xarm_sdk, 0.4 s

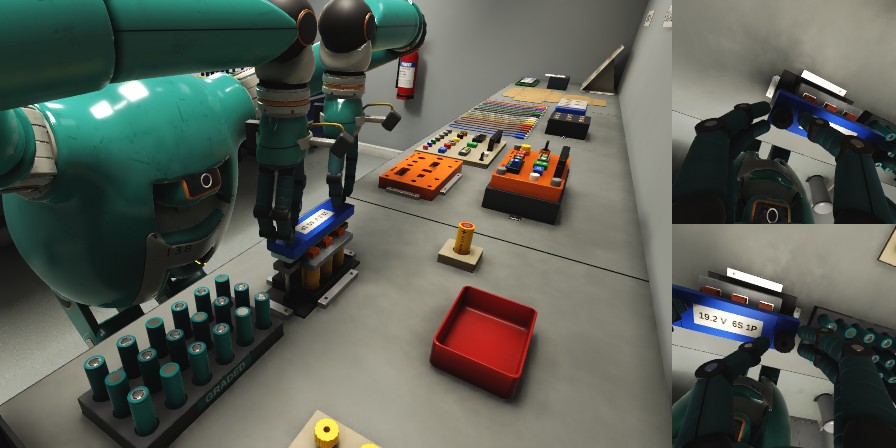R 394 -59 132, 0 1 -100, 33 -95 -1, 30, tips 0 -24 146, 12 23 146, -12 23 146. L 393 78 132, 0 0 -100, 36 -93 0, 30, tips 0 24 145, 12 -23 146, -12 -23 146. Base. Camera 680 -427 383, -44 76 -47, 86 52 4
right.set_servo_cartesian([393.7, -58.9, 132.1, -179.6, -0.1, 19.0])
right.set_gripper_position(201)
right.move_thumb(0.0, -24.4, 145.7)
right.move_index(11.5, 22.6, 146.1)
right.move_middle(-11.5, 22.6, 146.1)
left.set_servo_cartesian([393.1, 77.6, 131.7, 179.8, -0.2, 21.4])
left.set_gripper_position(201)
left.move_thumb(0.0, 24.1, 145.3)
left.move_index(11.5, -22.7, 146.3)
left.move_middle(-11.5, -22.9, 146.1)
base.move(0.0, 0.0, 0.0)

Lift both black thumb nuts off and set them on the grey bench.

right.set_servo_cartesian([394.5, -59.2, 132.5, -179.5, 0.4, -35.6])
right.set_gripper_position(200)
right.move_thumb(0.0, -24.3, 145.8)
right.move_index(11.5, 22.7, 146.0)
right.move_middle(-11.5, 22.7, 146.1)
left.set_servo_cartesian([391.7, 77.8, 131.8, 179.8, -0.3, -33.2])
left.set_gripper_position(199)
left.move_thumb(0.0, 24.5, 145.2)
left.move_index(11.5, -22.4, 146.3)
left.move_middle(-11.5, -22.3, 146.0)
base.move(-0.2, 0.2, 0.0)
